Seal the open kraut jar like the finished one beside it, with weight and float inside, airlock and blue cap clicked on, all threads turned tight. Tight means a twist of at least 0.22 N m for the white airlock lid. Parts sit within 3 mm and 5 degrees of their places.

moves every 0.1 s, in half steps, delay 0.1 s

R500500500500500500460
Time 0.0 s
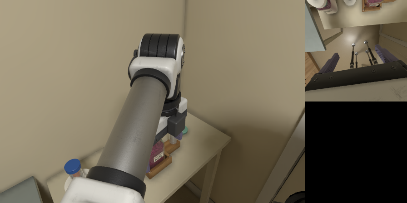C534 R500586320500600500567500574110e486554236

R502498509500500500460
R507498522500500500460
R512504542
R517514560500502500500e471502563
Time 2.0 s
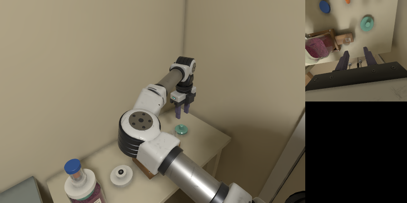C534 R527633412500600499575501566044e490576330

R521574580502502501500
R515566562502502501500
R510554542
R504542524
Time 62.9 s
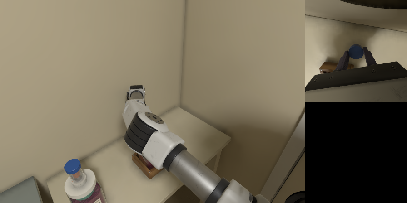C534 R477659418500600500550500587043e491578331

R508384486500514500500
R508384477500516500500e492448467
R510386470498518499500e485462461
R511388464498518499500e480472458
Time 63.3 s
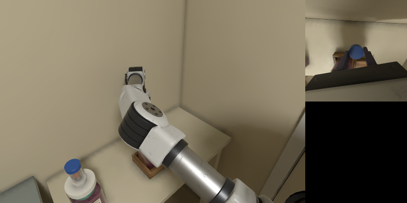C534 R479635414500600500559500581043e489567324

R516392455498518499500e475480452
R518398445498518499500e470488447
R522408431498516499500e470486439
R526418422498516499500e470486432
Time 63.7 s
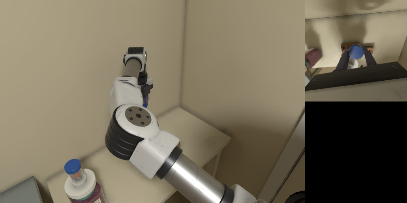C534 R483611401500600500570500572043e484563313

R529438412498514499500e468490424
R530460407498512499500e471488420
R528492416498510499500
R523514434499508498500
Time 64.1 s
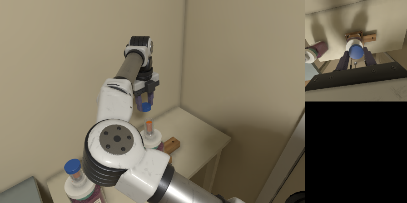C534 R488604385499600501575500566043e478560297

R515528458
R508528477499502498500
R504520493
R501512498
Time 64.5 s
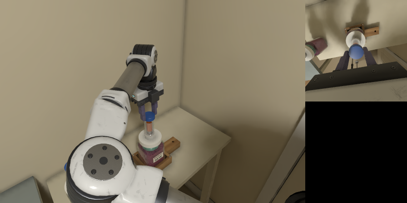C534 R490609380500600500577500564043e475562291

hold
hold
hold
R500502500
R498506501499500502500
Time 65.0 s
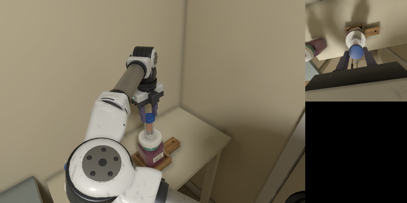C534 R490609379500600500577500564043e475562291

R498510501
R498512499
R498512499
R500510500
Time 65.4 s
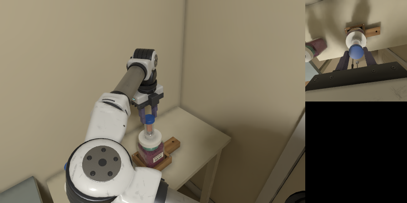C534 R490612380500600500577500564043e475563291

R500510500
R500510500
R500512500
R500512500
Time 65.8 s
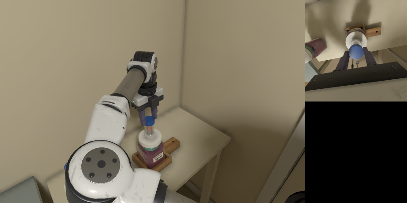C534 R490613380499600500577500564043e474564291

R500512500
R500516500
R500520500
R498524499
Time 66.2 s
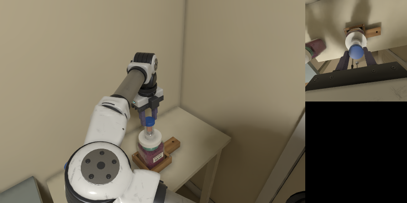C534 R490614380499600501577500564043e474564291

R498528499
R500502500
hold
hold
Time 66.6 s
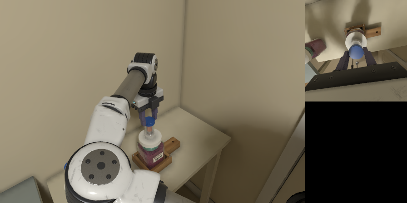C534 R490614380499600500577500564043e474564291

hold
hold
hold
R500498500
R500496500
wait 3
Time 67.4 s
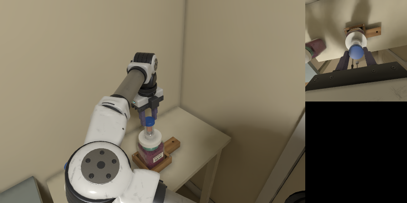C534 R490614380499600500577500564043e474564291

R500500500
hold
hold
hold
R500500500500500500521
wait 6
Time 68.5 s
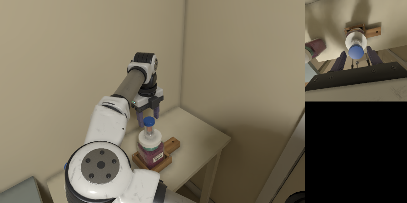C534 R490614380499600500577500564064e474564291

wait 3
R501484498
R503466495
R509446488
R521438476
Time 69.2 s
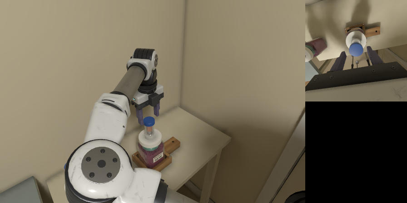C534 R491608379499600500577500564064e475561291

R538438456501500498500
R554448435e495496462
R555466432e491506463
R549484440498500499500
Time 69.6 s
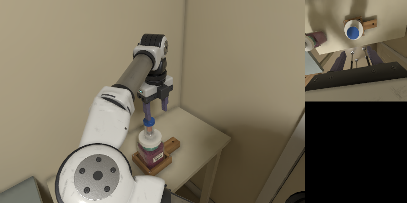C534 R500597368500600501577500564064e475559283

R536494456
R526498470
R515500483
R506500493
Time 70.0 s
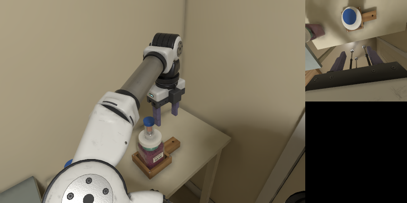C534 R506596361500600500577500564064e475558279

R501500498
hold
R500500500
hold
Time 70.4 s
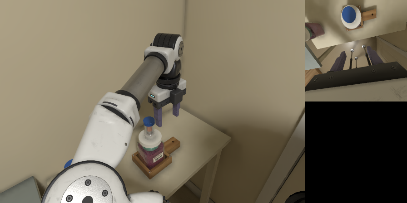C534 R506596360500600500577500564064e475558279

hold
hold
hold
hold
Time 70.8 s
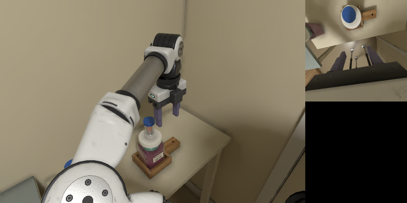C534 R506596360500600500577500564064e475558279

done
